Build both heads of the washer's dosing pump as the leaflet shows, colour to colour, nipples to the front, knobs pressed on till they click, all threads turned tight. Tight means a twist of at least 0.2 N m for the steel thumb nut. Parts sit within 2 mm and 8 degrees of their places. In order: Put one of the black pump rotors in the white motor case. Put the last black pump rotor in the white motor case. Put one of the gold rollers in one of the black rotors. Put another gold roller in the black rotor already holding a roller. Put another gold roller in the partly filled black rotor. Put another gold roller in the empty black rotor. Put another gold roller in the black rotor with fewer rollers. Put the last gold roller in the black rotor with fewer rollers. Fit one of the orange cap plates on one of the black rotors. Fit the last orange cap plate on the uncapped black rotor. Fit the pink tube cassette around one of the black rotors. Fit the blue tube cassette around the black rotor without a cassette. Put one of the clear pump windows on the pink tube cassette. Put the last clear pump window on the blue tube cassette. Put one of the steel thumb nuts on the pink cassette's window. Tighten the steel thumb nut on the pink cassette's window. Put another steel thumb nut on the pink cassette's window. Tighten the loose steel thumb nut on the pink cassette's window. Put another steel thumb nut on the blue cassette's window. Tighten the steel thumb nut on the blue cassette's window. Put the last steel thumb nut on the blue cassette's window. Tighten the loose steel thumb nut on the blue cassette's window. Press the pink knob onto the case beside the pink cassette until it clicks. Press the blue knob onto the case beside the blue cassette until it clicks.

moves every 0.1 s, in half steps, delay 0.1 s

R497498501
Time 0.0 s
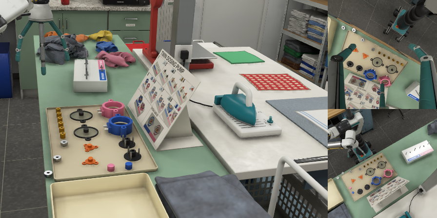C523 R406611589500600500473500596175t500404700i583548700m417548700e393558504

Rt500506500i495497500m505497500
R497500503t500512500i490494500m510494500
R497502503t500512500i490494500m510494500
Rt500511500i491495500m509495500
Rt500511500i490495500m510495500
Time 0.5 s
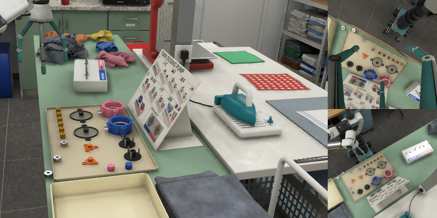C523 R406612589500600500473500596153t500417700i572541700m428541700e393559504

Rt500511500i491495500m509495500
Rt500511500i491495500m509495500
Rt500511500i491494500m509494500
Rt500511500i491494500m509494500
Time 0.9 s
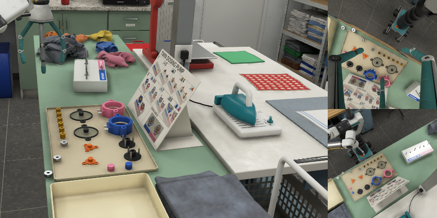C523 R406612589500600500473500596125t500432700i560535700m440535700e393559504

Rt500511500i490494500m510494500
R495496502t500511500i490495500m510495500
Rt500511500i490495500m510495500
Rt500512500i490494500m510494500
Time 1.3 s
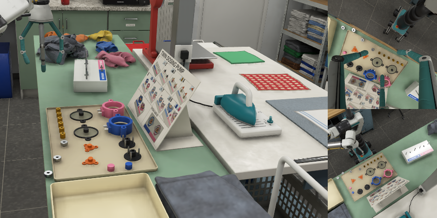C523 R406612589500600500473500596095t500447700i547527700m453527700e393559504

R495496502t500512500i490494500m510494500
Rt500512500i490494500m510494500
Rt500512500i489494500m511494500
Rt500513500i489494500m511494500
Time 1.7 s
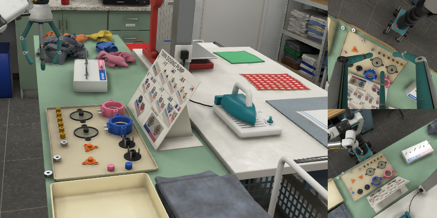C523 R406611589500600500473500596064t500464700i534520700m466520700e393558504

Rt500506500i489494500m511494500
Rt500505500i495497500m505497500
Rt500502499
R497500501t500510498i491495497m509495497
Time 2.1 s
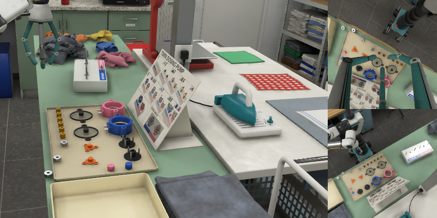C523 R406611589500600500472500596040t500474700i523514700m477514700e393558504

Rt500503499i496498499m504498499
Rt500507498i490494497m510494497e502500494
Rt500496501i503502501m497502501e500492494
R497498503e498486493
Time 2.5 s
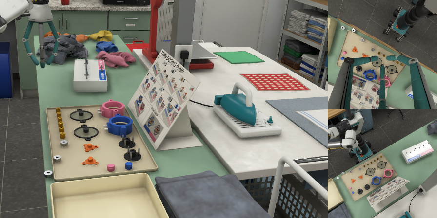C523 R406612589500600500473500596023t500481698i515509697m485509697e393558504

R497500503i506503502m494503502e498482493
Re498480493
Re499476491
Re499472491
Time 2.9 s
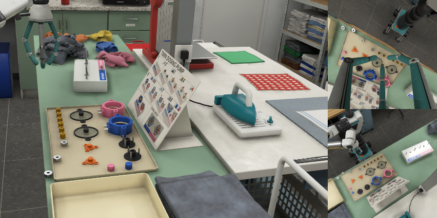C523 R406612590500600500473500596035t500476699i521512699m479512699e392554503

Re499470491
Re499468491
R497500501e499468491
Re501468492
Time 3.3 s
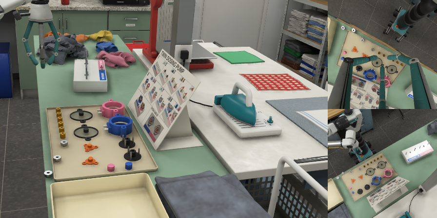C523 R406612590500600500473500596035t500476699i521512699m479512699e392547503

Re501466492
Re503466493
Re503466493
Re503468493
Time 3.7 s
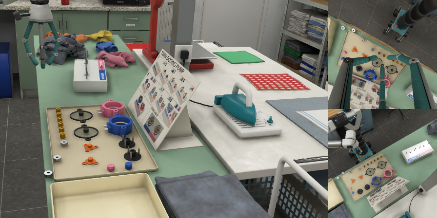C523 R406612590500600500472500596035t500476699i521512699m479512699e393541502

R497498501e503472493
Re504474495
Re504478495
R497496501e504480495
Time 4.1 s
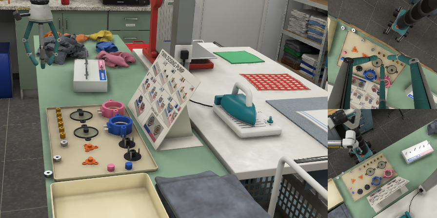C523 R406612589500600500472500596035t500476699i521512699m479512699e394535502

Re502486494
hold
hold
hold
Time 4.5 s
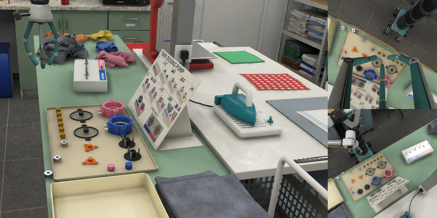C523 R406612589500600500472500596035t500476699i521512699m479512699e394533502

hold
hold
R498494499
R503494497e494496489
R508492490e489494483
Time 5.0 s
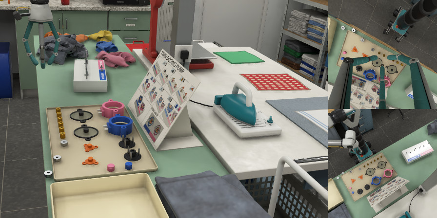C523 R406611589500600500472500596035t500476699i521512699m479512699e394533502

R515490484503500499500e484492476
R520488478e478496468
R526484472505500498500e472494463
R531482465506500496500e467496457
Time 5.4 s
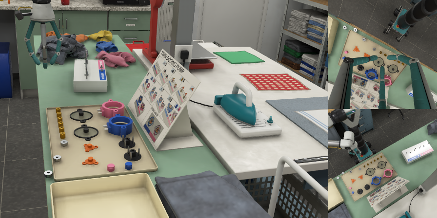C523 R410610586500600502472498596035t500476699i521512699m479512699e391531498

R535478460508498497500e461496450
R538478453508498497500e458496449
R540476447510498495500e451500444
R544474442513498494500e446502440
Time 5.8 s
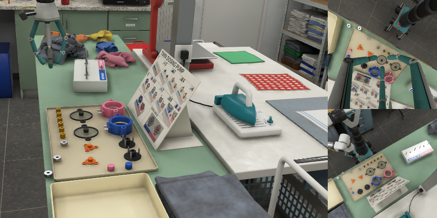C523 R417607578502600507471494596035t500476699i521512699m479512699e384530490

R545472436516498493500e443508437
R546472432517496494500e440514434
R546474428518494492500e438522433
R547476424521494491500e436530432
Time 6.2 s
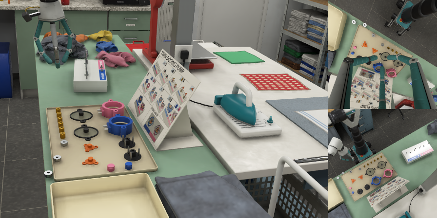C523 R425602567505598517469485594035t500476699i521512699m479512699e374531480

R545478423524492488500e435538431
R543480422527492487500e436546434
R543486422526490484500e438556435
R541492422526488482500e442564441
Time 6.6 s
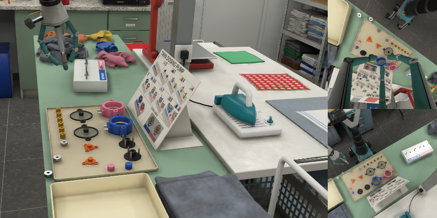C523 R434599555511594532463474589035t500476699i521512699m479512699e363538469

R541502422525488480500e447574445
R539512423525486480500e453586449
R536524424521486480500e462596455
R535536428516484481500e473602464
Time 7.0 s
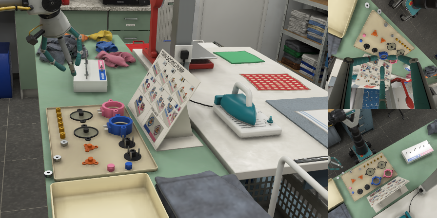C523 R442600542518586547453465581035t500476699i521512699m479512699e355551460

R531550433511482483500e481604471
R527562442507478483500e496602483
R525574454501476486500e508604490
R525582469499472487500e520604499
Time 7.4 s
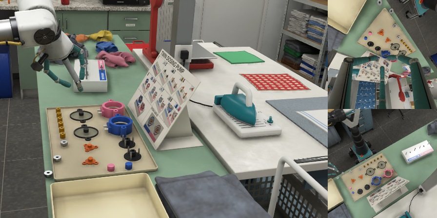C523 R447610531520581555440466573035t500476699i521512699m479512699e353568456

R525586486496470488500e534600511
R524586505495466490500e541596521
R523584524494462489500e551584529
R523578541494458489500e561572537
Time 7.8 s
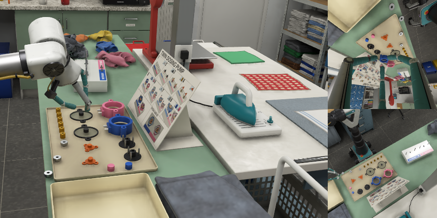C523 R451625530514581557425471560035t500476699i521512699m479512699e359585459

R524574554492454488500e567560543
R526564566490452487500e576556553
R525556574488450487500e580544559
R524546580486450486500e581530562
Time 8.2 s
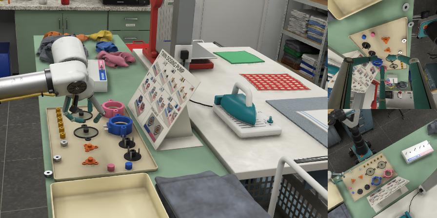C523 R455637540504583555410479537035t500476699i521512699m479512699e371595467

R524538582484448485500e580514564
R524528580482448485500e581506568
R525518579481448484500e578494569
R525508574481450484500e575484570
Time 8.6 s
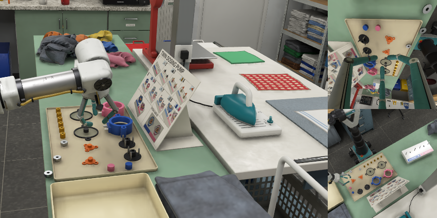C523 R459644553495588547401489509035t500476699i521512699m479512699e385596479

R524500570478452485500e568474568
R523492563478454485500e565470569
R523486556476456484500e558466566
R522480547476458484500e551460561
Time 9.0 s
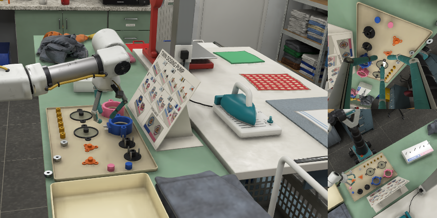C523 R464644563491594534402497482035t500476699i521512699m479512699e396591490

R523474541476462484500e548456559
R523472535475464486500e542452557
R522470530477468487500e535454553
R520468525478470489500e529456548
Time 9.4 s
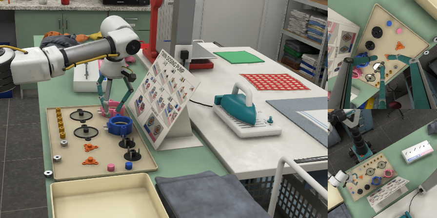C523 R468641568493598518408501461035t500476699i521512699m479512699e404584500

R519468518480474490500e526460544
R516468515480478490500e520464538
R513470511482482491500e515468532
R512472509486484492500e511472526
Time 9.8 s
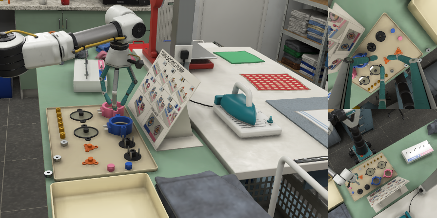C523 R472636570497600506414501448035t500476699i521512699m479512699e408577507

R508476507490488494500e508476518
R505482504491492496500
R503488503493494497500
hold
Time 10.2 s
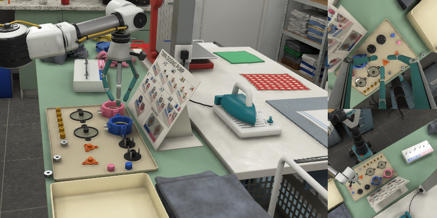C523 R474633570499600500418500443035t500476699i521512699m479512699e409573510

hold
hold
R504516500501486498500
R514536497501470498500
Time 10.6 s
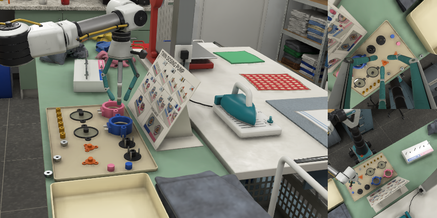C523 R474633571500600500419500441035t500476699i521512699m479512699e409573511

R524564492500456500500
R533584492500452500500
R538604491500452500500
R540614490501454498500
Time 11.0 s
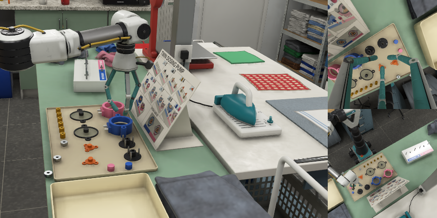C523 R480646569499600500437499422035t500476699i521512699m479512699e410578513

R536616490501454498500
R534608490501452498500
R524588494501452498500
R517566496501454498500
